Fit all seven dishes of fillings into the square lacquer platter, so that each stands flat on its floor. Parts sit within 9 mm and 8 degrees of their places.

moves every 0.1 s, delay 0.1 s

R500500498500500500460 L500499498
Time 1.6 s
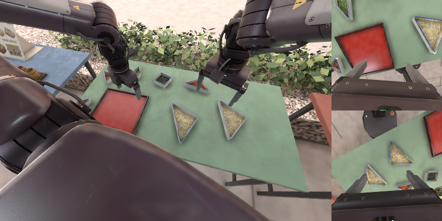C558 R545589322500600500418500557110e562487248 L461613345500600500582500443110e407509306 E535558

R502502499500505500460
R506505501500513500460
R509509502500517500500
R511512503500518500460
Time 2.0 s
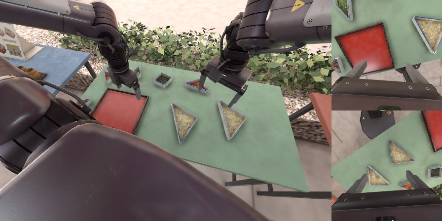C558 R546590322500600500423500564107e563488249 L461613345500600500582500443110e407509306 E535558

R511514503501519500460
R511515503501519500460
R511516503500518500460
R511517503500518500500e514516512
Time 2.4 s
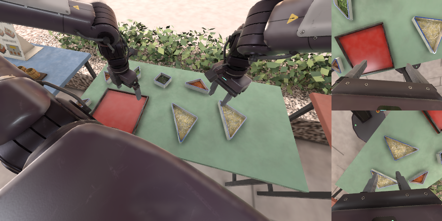C558 R551597324500600500447500585042e568492253 L461613345500600500582500443110e407509306 E535558

R511517503500519500500e517518512
R511517503500518500500e515517511
R511517503500518499500e516519511
R511517503501519499500 L500500499
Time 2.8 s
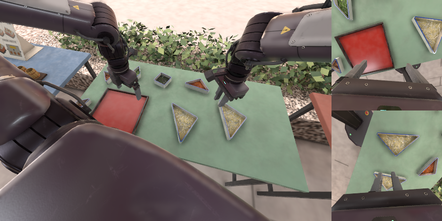C558 R555604326500600499470501595024e574499257 L461613345500600500582500443110e407509306 E535558

R511517503501519500500
R511517503500518500500
R511517503500518500500
R511517503500518500500
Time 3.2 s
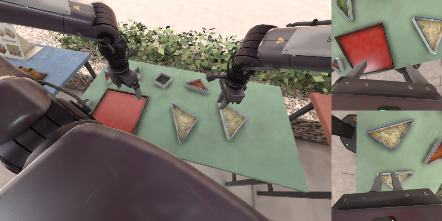C558 R560613328500600499502501600024e579507261 L461613345500600500582500443110e407509306 E535558

R511517503500518500500
R511517503501518500500e511520506
R511516504501519500500e513523506
R511516503500519500500e509521506
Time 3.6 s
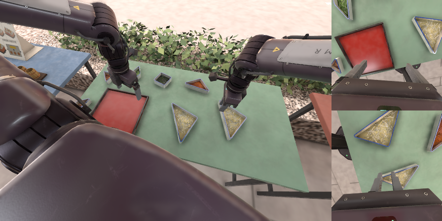C558 R565621330500600500530500595024e583515264 L461613345500600500582500443110e407509306 E535558

R511517503500518499500
R511518503500518499500
R510517503501518500500
R511516503501518500500
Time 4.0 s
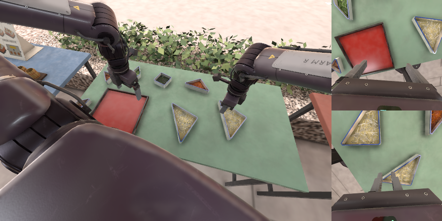C558 R570629333500600499556500583024e586523267 L461613345500600500582500443110e407509306 E535558

R512516503500518500500
R511517503500519500500
R510517503500518500500
R510517503500518500500
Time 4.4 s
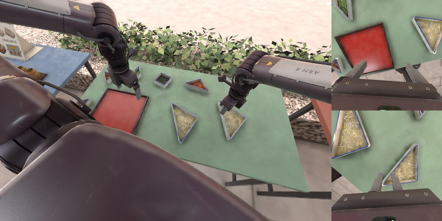C558 R575637334500600499577501564024e588531268 L461613345500600500582500443110e407509306 E535558

R511517503501518499500
R511517503501519499500e503525502
R511517503500519500500
R511517503500518500500
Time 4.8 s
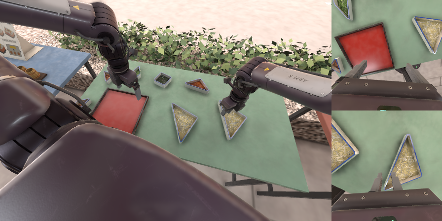C558 R579644337500600499592500539024e589540270 L461613345500600500582500443110e407509306 E535558

R510516503501518500500
R509517503501518500500
R509515502500517500500
R506512501500514499500
